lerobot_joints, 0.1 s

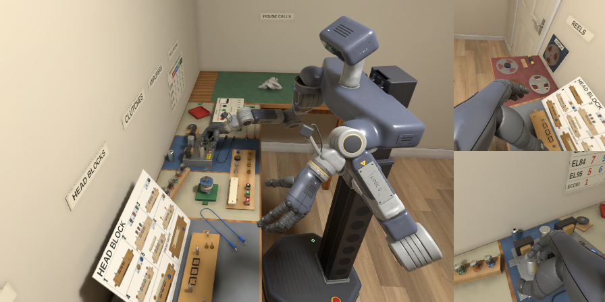R joints 87 41 -94 114 13 -61 92, 515 -287 118, 51 40 -76, 62 -79 0, 27, tips 15 18 124, 15 76 125, 6 44 74, -10 40 66, -22 39 60. L joints 95 84 -35 122 80 -104 110, 375 395 418, 67 -37 -65, -28 -93 24, 96, tips 15 12 123, 21 -106 124, 4 -106 125, -13 -107 122, -28 -104 102. Torso joints 557. Base. Camera 514 922 972, -7 -80 -59, -100 9 -1
{"right_j1.pos": 87.1, "right_j2.pos": 41.1, "right_j3.pos": -94.1, "right_j4.pos": 114.1, "right_j5.pos": 13.3, "right_j6.pos": -61.4, "right_j7.pos": 91.7, "right_grip.pos": 28, "right_thumb_x.pos": 14.7, "right_thumb_y.pos": 17.5, "right_thumb_z.pos": 124.1, "right_index_x.pos": 14.9, "right_index_y.pos": 75.7, "right_index_z.pos": 125.2, "right_middle_x.pos": 6.0, "right_middle_y.pos": 43.7, "right_middle_z.pos": 74.0, "right_ring_x.pos": -10.3, "right_ring_y.pos": 40.2, "right_ring_z.pos": 66.1, "right_little_x.pos": -21.7, "right_little_y.pos": 38.7, "right_little_z.pos": 59.9, "left_j1.pos": 95.4, "left_j2.pos": 84.2, "left_j3.pos": -34.7, "left_j4.pos": 121.7, "left_j5.pos": 80.1, "left_j6.pos": -103.5, "left_j7.pos": 109.8, "left_grip.pos": 100, "left_thumb_x.pos": 15.0, "left_thumb_y.pos": 12.0, "left_thumb_z.pos": 123.1, "left_index_x.pos": 21.1, "left_index_y.pos": -105.6, "left_index_z.pos": 124.2, "left_middle_x.pos": 4.0, "left_middle_y.pos": -106.2, "left_middle_z.pos": 125.3, "left_ring_x.pos": -12.6, "left_ring_y.pos": -106.9, "left_ring_z.pos": 121.5, "left_little_x.pos": -28.2, "left_little_y.pos": -104.4, "left_little_z.pos": 102.2, "t1.pos": 557.2, "forward.pos": 0.0, "left.pos": 0.0, "turn_left.pos": 0.0}

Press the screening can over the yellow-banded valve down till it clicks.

{"right_j1.pos": 88.5, "right_j2.pos": 39.9, "right_j3.pos": -95.8, "right_j4.pos": 113.4, "right_j5.pos": 12.2, "right_j6.pos": -59.9, "right_j7.pos": 91.4, "right_grip.pos": 28, "right_thumb_x.pos": 14.8, "right_thumb_y.pos": 17.5, "right_thumb_z.pos": 124.1, "right_index_x.pos": 14.8, "right_index_y.pos": 75.4, "right_index_z.pos": 125.2, "right_middle_x.pos": 6.0, "right_middle_y.pos": 43.8, "right_middle_z.pos": 74.3, "right_ring_x.pos": -10.3, "right_ring_y.pos": 40.2, "right_ring_z.pos": 66.0, "right_little_x.pos": -21.5, "right_little_y.pos": 38.6, "right_little_z.pos": 60.0, "left_j1.pos": 95.3, "left_j2.pos": 84.2, "left_j3.pos": -34.7, "left_j4.pos": 121.7, "left_j5.pos": 80.0, "left_j6.pos": -103.5, "left_j7.pos": 109.8, "left_grip.pos": 100, "left_thumb_x.pos": 15.0, "left_thumb_y.pos": 11.9, "left_thumb_z.pos": 123.1, "left_index_x.pos": 21.1, "left_index_y.pos": -105.6, "left_index_z.pos": 124.2, "left_middle_x.pos": 4.0, "left_middle_y.pos": -106.2, "left_middle_z.pos": 125.3, "left_ring_x.pos": -12.6, "left_ring_y.pos": -106.9, "left_ring_z.pos": 121.5, "left_little_x.pos": -28.2, "left_little_y.pos": -104.3, "left_little_z.pos": 102.2, "t1.pos": 557.2, "forward.pos": -0.1, "left.pos": 0.0, "turn_left.pos": 0.0}
